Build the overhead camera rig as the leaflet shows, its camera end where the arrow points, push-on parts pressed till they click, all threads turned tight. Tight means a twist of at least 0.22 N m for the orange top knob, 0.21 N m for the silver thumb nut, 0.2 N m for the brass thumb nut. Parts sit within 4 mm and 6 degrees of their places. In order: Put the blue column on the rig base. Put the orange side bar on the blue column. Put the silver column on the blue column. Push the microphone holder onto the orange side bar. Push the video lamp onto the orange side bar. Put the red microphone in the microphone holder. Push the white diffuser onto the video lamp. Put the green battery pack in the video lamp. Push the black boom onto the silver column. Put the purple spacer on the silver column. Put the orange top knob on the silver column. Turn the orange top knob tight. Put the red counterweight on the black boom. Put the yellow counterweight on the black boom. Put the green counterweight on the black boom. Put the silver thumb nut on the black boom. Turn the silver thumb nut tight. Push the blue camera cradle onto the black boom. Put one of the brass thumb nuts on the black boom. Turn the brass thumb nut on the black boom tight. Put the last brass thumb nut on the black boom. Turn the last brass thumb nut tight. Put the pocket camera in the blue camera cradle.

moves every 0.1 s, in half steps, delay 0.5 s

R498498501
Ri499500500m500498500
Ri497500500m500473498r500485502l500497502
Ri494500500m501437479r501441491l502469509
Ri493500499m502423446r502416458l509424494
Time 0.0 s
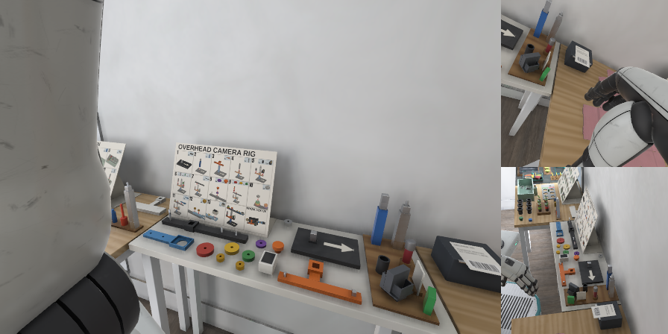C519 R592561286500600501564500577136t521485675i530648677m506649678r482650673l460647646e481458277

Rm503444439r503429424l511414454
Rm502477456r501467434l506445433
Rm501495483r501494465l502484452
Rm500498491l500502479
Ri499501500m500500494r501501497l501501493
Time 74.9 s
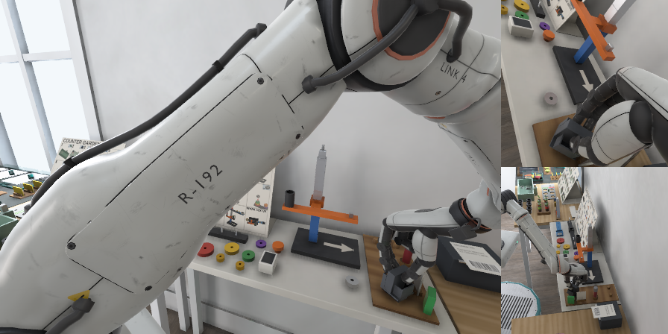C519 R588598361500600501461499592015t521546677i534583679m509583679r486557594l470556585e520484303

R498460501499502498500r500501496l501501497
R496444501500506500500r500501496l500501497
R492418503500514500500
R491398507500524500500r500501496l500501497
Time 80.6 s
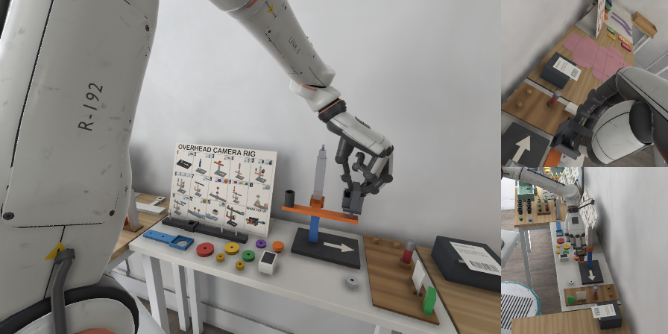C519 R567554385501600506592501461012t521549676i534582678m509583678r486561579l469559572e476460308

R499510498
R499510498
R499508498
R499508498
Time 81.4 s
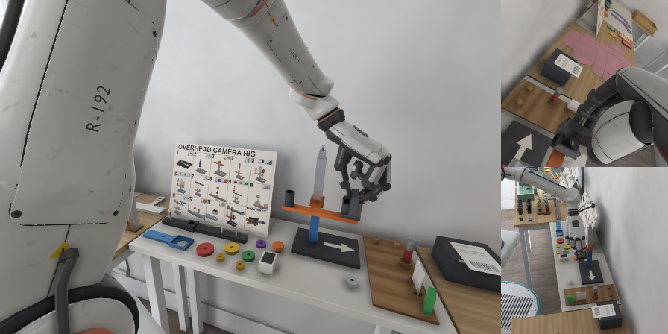C519 R567559385501600505592501460012t521549676i534582678m509583678r486561579l469559572e477461310

hold
hold
hold
hold
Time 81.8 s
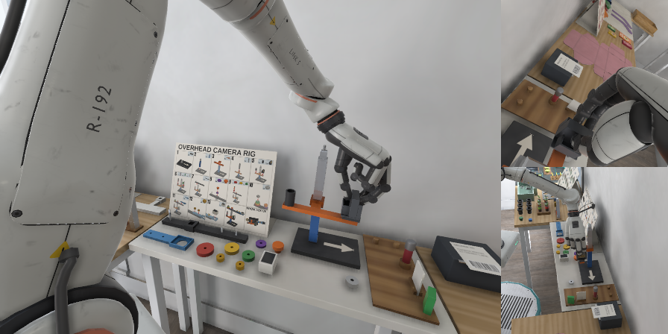C519 R567560385502600506592501460012t521550676i534582678m509583677r486561579l469559572e477461310

R498508497t503515495i499492497m499493497
R499502496t500499500i500499500m500499500
R500498497i500501500m500501500
R499494498t500499500i500501500m500501500
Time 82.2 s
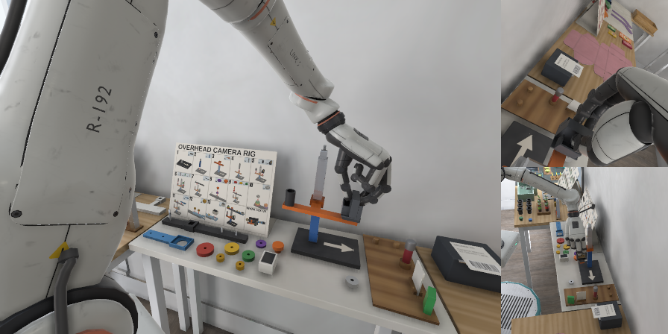C519 R567561385502600506592501460012t521550676i534582678m509583677r486561579l469559572e477461310

R499490498t500499500i500502500m500502500
R500482497t500498500i500502500m500502500
R505472496t500491500i499510500m500509500r500500504l501498504
R513464497t500490500i500511500m500509500r500498505l500498504
R532462498t500493500i500508500r500497510l501497508
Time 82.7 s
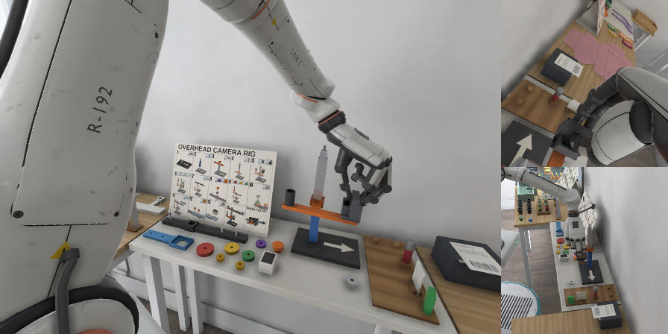C519 R567560385501600505592501460016t521548676i534584679m509585678r486561579l469559572e477461310

R553462496497498500500
R574472498496496501500m500501500r500500505l501500504
R592482497496494501500r500500503l500500502
R596498496497494500500r500500503l500500503
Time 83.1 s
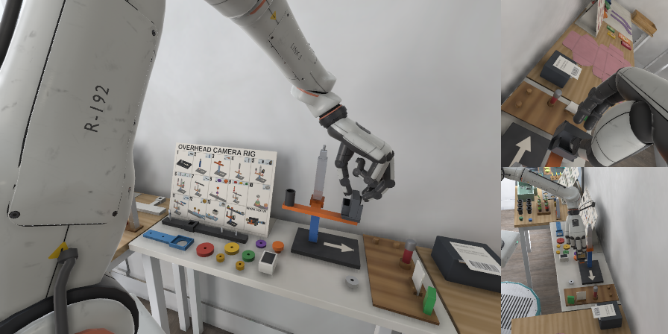C519 R568556385501600505592501460027t521542676i533590679m509591678r486560582l469558574e477461309

R592514497499496498500
R577542498499496498500r500499502l501500502
R564568498499496498500
R547586499r500500501
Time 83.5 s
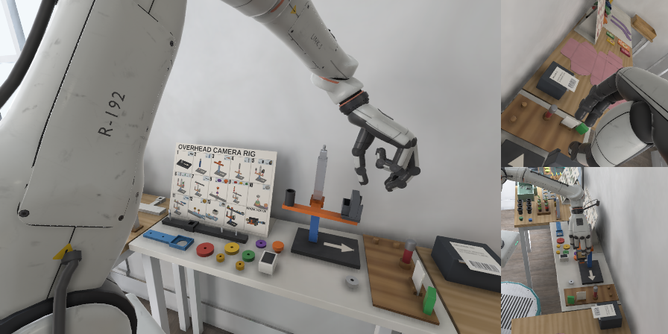C519 R578550385501600504592501462037t521538676i534596679m509595678r486558590l470556581e481463312

R533592500500498497500
R524594499
R524592499
R520582500500500497500
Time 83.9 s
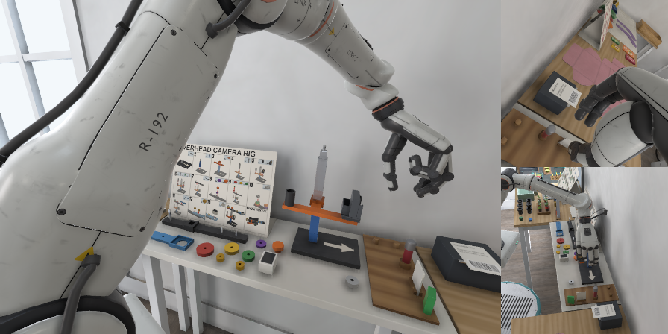C519 R599555384499600501594501466037t521538676i534596679m509596678r486557593l470556584e493470318

R513562500
R506540498
R500526497
R499514498
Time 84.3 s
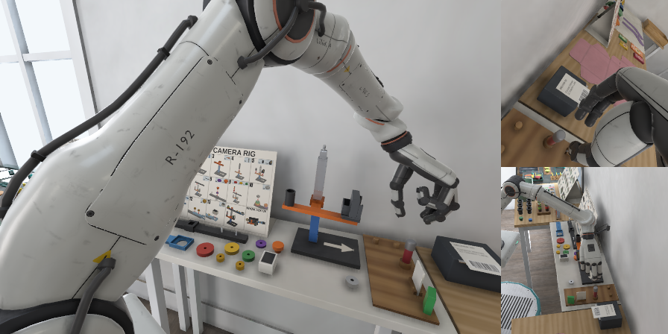C519 R607575384499600500594501467037t521538676i534596679m509596678r486557594l470556584e501477322

hold
hold
hold
hold
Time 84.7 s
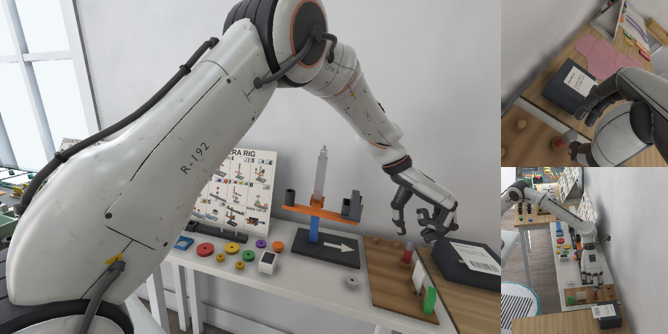C519 R610587384499600500594500467037t521538676i534596679m509596678r486557594l470556584e506483326

R500512500500498500500
R498526501
R497530500
R497524500
R499516498
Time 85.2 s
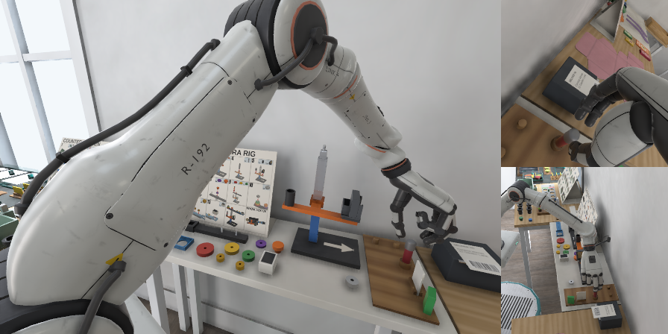C519 R610589384500600500594500467037t521538676i534596679m509596678r486557594l470556584e506483326

R499510498
R499504498
hold
hold
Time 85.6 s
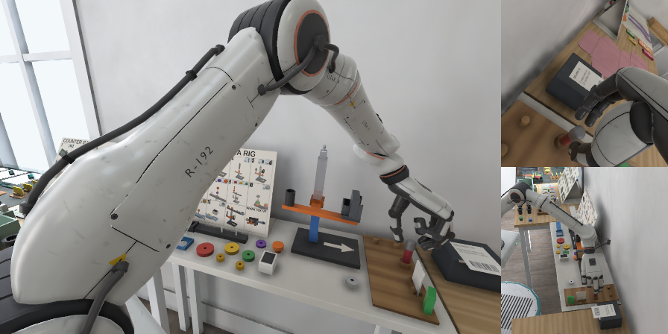C519 R610594384500600500595500468037t521538676i534596679m509596678r486557594l470556584e507485327

Rt500502500i500495499m500497500
Rt500504500i500493499m500495500
Rt500504500m500495500
Rt500504500i500496500m500495500
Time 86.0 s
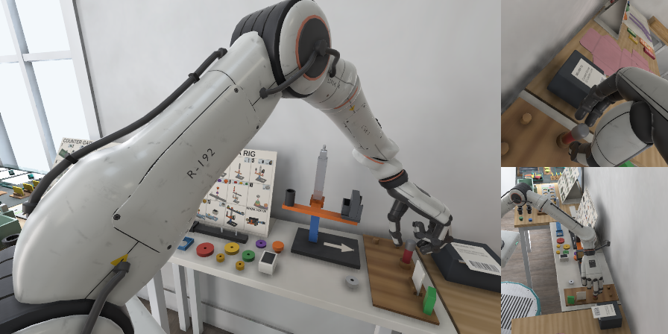C519 R610596384500600500595500467037t521538676i534596679m509596678r486557594l470556584e508486327

Rt500504500i500496500m500495500
Ri500496500m500495500
Rt500504500i500496500m500495500
Rt500504500i500496500m500495500
Rt500504500i500496500m500495500
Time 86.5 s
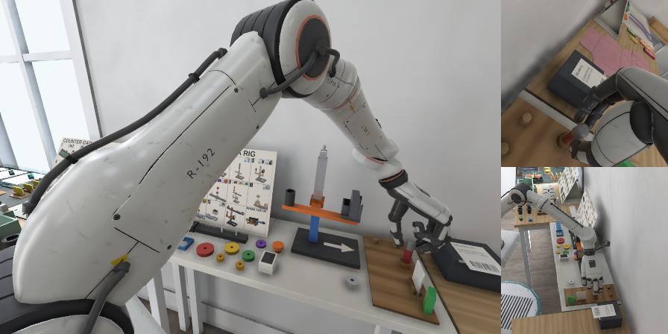C519 R610596384500600500595500468027t521541676i534589678m509591678r486557594l470556584e508486327

Rt500503499i499499500m500498499
Rt501510497i499497498m500496497r500500497l500500498
Rt502517495i498494498m499493496r500500496l501500496
Rt502518494i499492497m499492496r500500496
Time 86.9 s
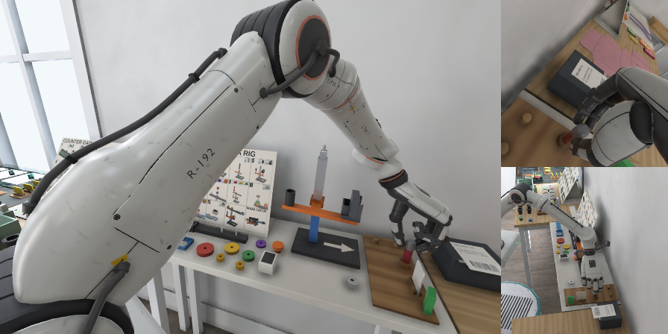C519 R610596384500600500595500468019t521545676i534585678m509585678r486557594l470556584e508486327

R499488498i499491498m499491497r500500496l501501496
R499476498t501517495i499491497m500491496r500500496l501501496
R499458498t501516495r500500496
R496444495r500501496l500501497
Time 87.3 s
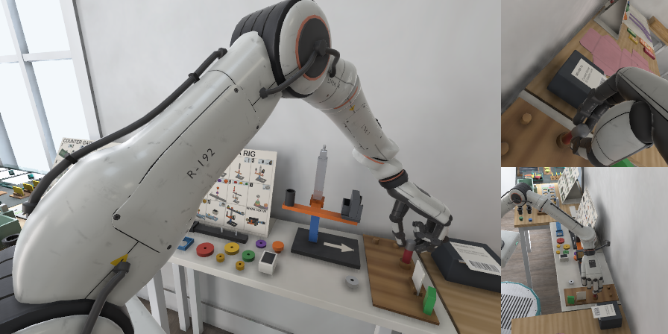C519 R610596384500600500595500468016t522547676i534584678m509583678r486557592l470556583e508486327

R482424486500498500500i498491497r500501496l500501497
R465410474500496500500
R444416460500492500500r499501496l500501497
R426432448501490502500
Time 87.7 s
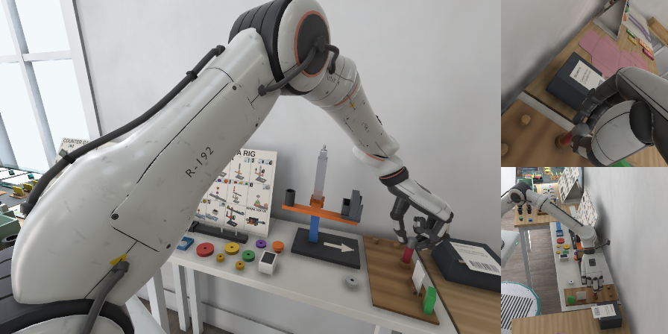C519 R610593384500600500595500468013t522548676i534583678m509583678r486557587l470557578e507485327

R416446441501490502500
R412452442500490503500t500516495r500502499l500501499
R409456455500488503500
R403454470500486503500
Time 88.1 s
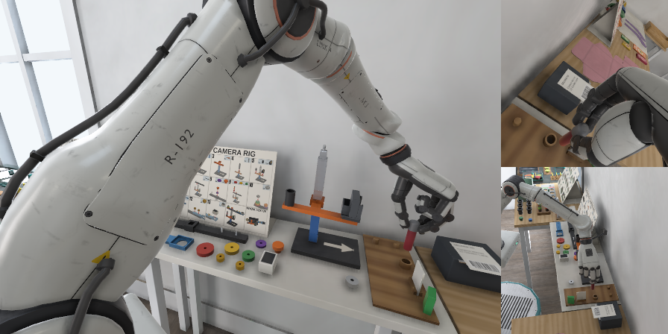C519 R605577381501600500595499470013t522548676i534583678m509583677r486558583l470558575e501477322

R399454485500484503500r499502499
R395452499500484503500
R396454510501484504500
R398456516501482504500
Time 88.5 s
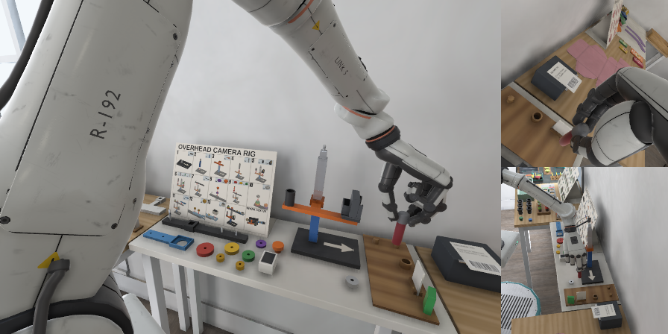C519 R589566370501600501597499476013t522548676i534583678m509583677r486559580l469559573e485463307

R402458524501482504500
R403458535501482504500
R410460553501482504500
R422464569502482503500
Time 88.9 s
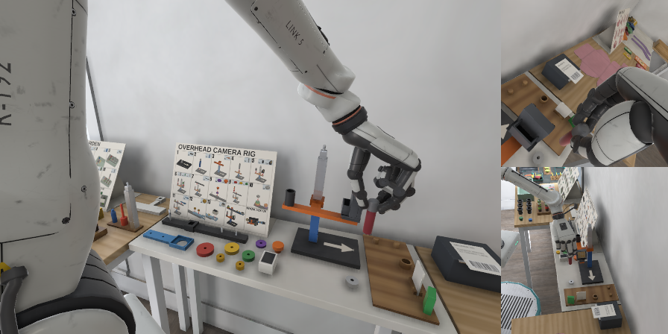C519 R565555367501600503599499489013t522548676i534583678m509583677r485561579l469560572e467456293

R435470586504484505500
R449478594502486506500
R461486584501488504500
R469494565502490503500
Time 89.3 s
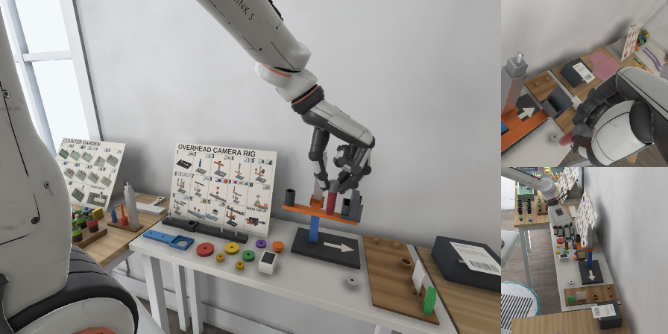C519 R544546373501600504600499502013t522548676i534583678m509583678r485561579l469560572e457454282

R481506538
R492514519
R499510506501498502500
R500502500
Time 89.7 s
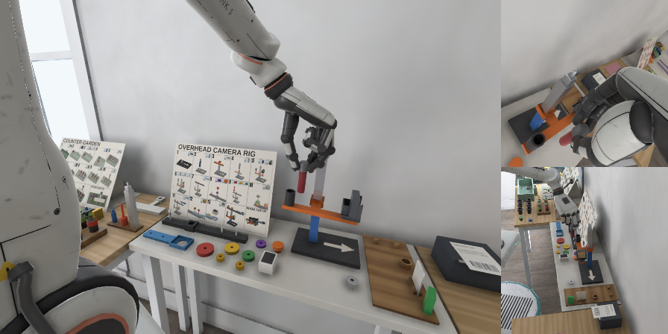C519 R531540392499600505599500513013t522548676i534583678m509583678r485561579l469560572e458454285

hold
hold
R500500497503500500500
R500502497504500499500
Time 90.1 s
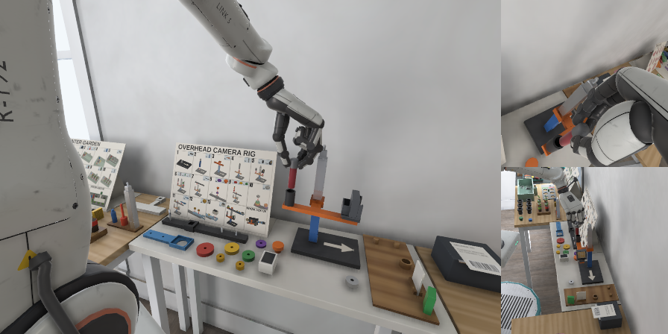C519 R528542399498600505599501516013t522548676i534583678m509583678r485561579l469560572e460455291

R499504498506500498500
R497508500
R499510498
R500508497
R502504499
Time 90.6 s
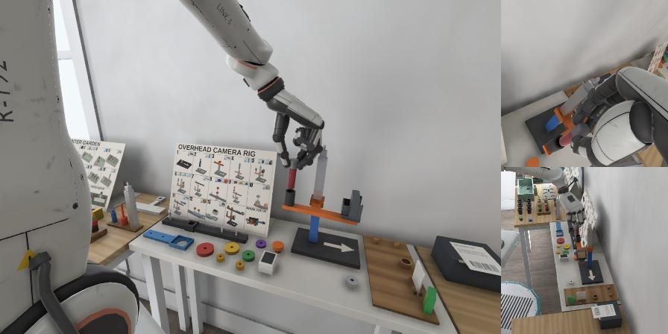C519 R528542399498600505599502517013t522548676i534583678m509583678r485561579l469560572e460455291

R502504499
R499504498
R499504498
R499504498
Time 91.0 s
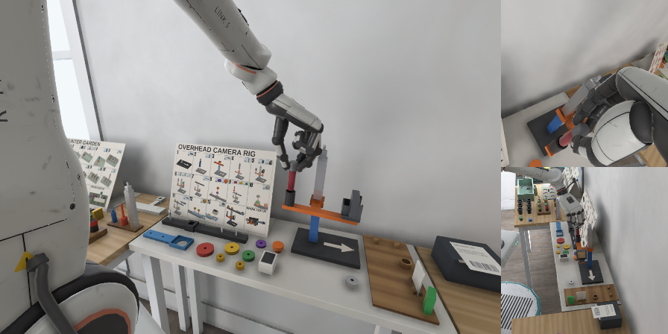C519 R527544399498600508599500517013t522548676i534583678m509583678r485561579l469560572e460455290

R500506497
R502508499t500516495i498490496m500492497
R502510499
R499510498
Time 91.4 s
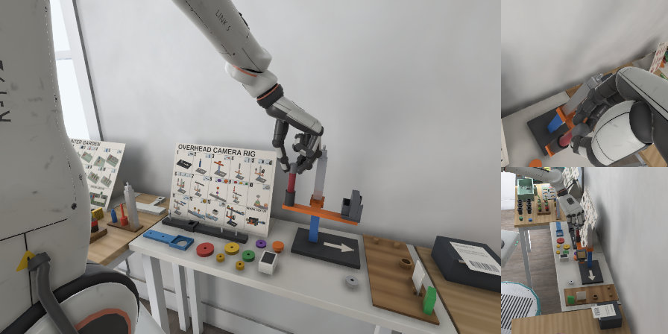C519 R528546399498600508599500517013t522548676i534583678m509583678r485561579l469560572e460455290

R499510498
R499510498
R502510499
R502508499
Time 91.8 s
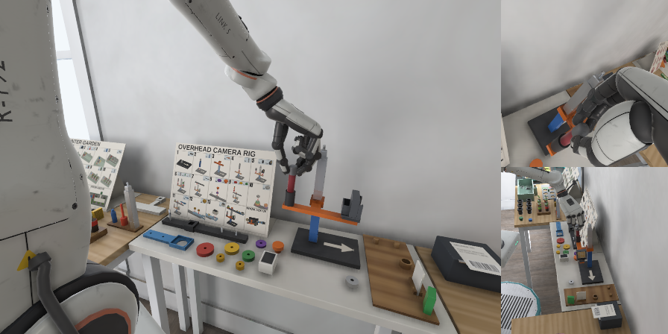C519 R527547400498600508599500517013t522548676i534583678m509583678r485561579l469560572e460455291

R499506498
R499504498
R499504498
R500506497
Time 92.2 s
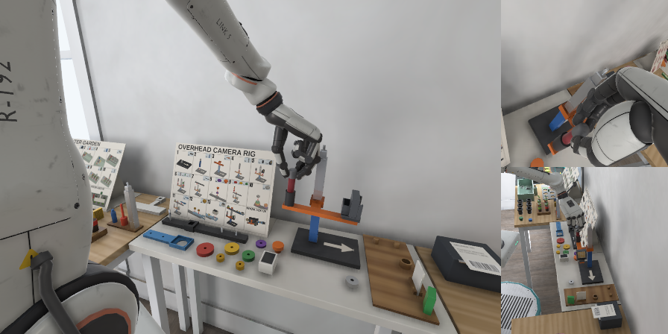C519 R527550400498600508599500517013t521548676i534583677m509583678r485561579l469560572e461455292

R500506497
R502506499
R502508499
R500498497
